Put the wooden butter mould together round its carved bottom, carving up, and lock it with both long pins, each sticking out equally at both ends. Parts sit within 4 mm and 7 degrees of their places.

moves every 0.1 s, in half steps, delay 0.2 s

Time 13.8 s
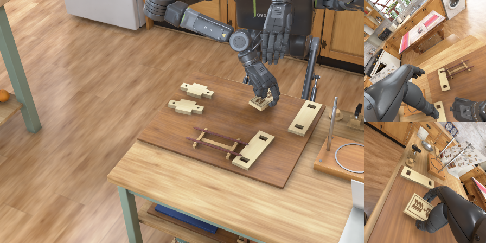C541 R550797619500600500565500424054t515512624i524581626m506581625r489543556l478542551e464726665 L550733597500600500532500595096t515512623i521394624m504394625r487393622l472396602e634708618

R461502500500540500500e486504511
R461502500500538500500e489502510
R461500500499538502500
R461500500499538502500
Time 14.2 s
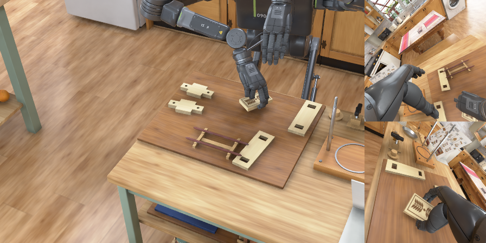C541 R542798618500600500542500409054t515512624i524581626m506581625r489543556l478542551e461727668 L550733597500600500532500595096t515512623i521394624m504394625r487393622l472396602e634708618

R463502499500540500500
R463502499500540500500
R461500498502538501500
R461500498502538501500e499500502
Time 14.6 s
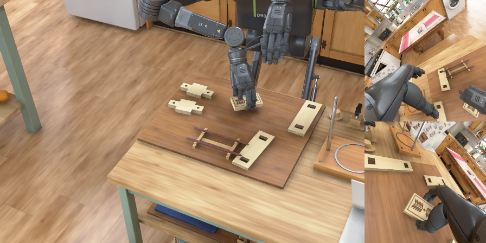C541 R534799618500600500516500401054t515512624i524581626m506581625r489543556l478542551e459728670 L550733597500600500532500595096t515512623i521394624m504394625r487393622l472396602e634708618

R461500498499538502500e499496502
R461500500499538502500e499498502
R461500500500538500500e499502502
R461502498502538501500
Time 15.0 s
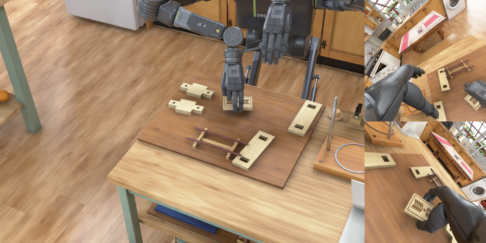C541 R526799617500600500490500401054t515512624i524581626m506581625r489543556l478542551e458729670 L550733597500600500532500595096t515512623i521394624m504394625r487393622l472396602e634708618

R461502498500538500500
R465502500499536502500
R473514501499528502500
R485526500502518501500
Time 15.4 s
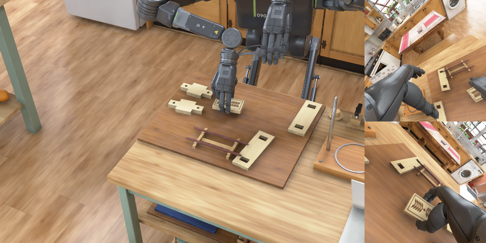C541 R518800617500600501464501407054t515512624i524581626m506581625r489543556l478542551e457729671 L550733597500600500532500595096t515512623i521394624m504394625r487393622l472396602e634708618

R491530500
R497524501500504500500
Re504504495
hold
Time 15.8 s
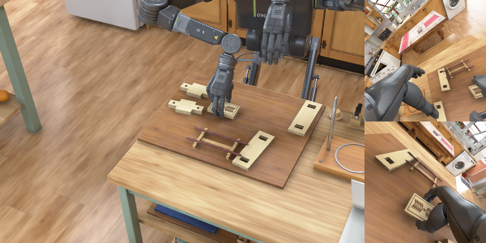C541 R515805616500600501454501411054t515512624i524581626m506581625r489543556l478542551e458732670 L550733597500600500532500595096t515512623i521394624m504394625r487393622l472396602e634708618

R501500503
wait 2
Rt500506500i500497500m500497500
Rt500501500i499500500m500499500
Rt500499500i500501500m500501500
Rt500499500i500502500m500502500
Rt500498500i500503500m500503500
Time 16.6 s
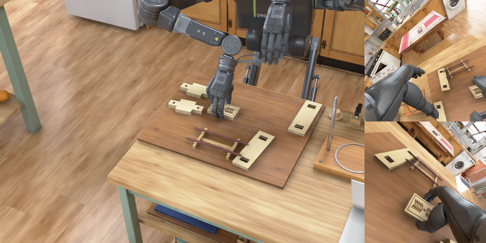C541 R515806617500600501453501412055t515511625i523581626m506581625r489543556l478542551e458733670 L550733597500600500532500595096t515512623i521394624m504394625r487393622l472396602e634708618

Rt500498500i500504500m500503500
Rt500494500i500509500m500508500r500500503l501499503
Ri500510500m500509500r500499504
Ri501509500m500508500r500498507l501498506
Rt500499500m500505500l500499503
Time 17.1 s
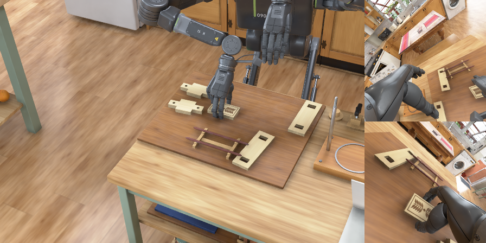C541 R515806617500600501453501412066t515506625i523587626m506587625r489542557l478541552e458733670 L550733597500600500532500595096t515512623i521394624m504394625r487393622l472396602e634708618

Ri500499500r500501504l500500503
Ri500496500r500500502l500500502
Rm500502501r500500502
hold
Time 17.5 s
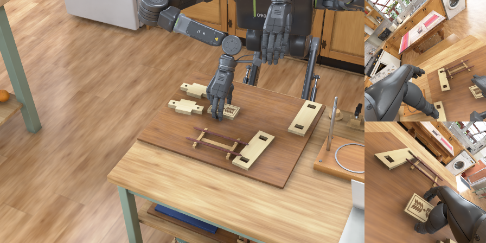C541 R515806617500600501453501412073t515504625i524592626m506591625r490541564l478540557e458733670 L550733597500600500532500595096t515512623i521394624m504394625r487393622l472396602e634708618

Ri500498500m500501501l501500501
Ri500499500m500500501r500499501
Li499500500m500507500r500502500
Rl500499501 Li497500500m500533494r500520501l501508504
Rm501499500 Li495500500m501555473r501552487l503537506
Li495500500m502551457r502562457l507561486
Lm502528461r502542447l506553460
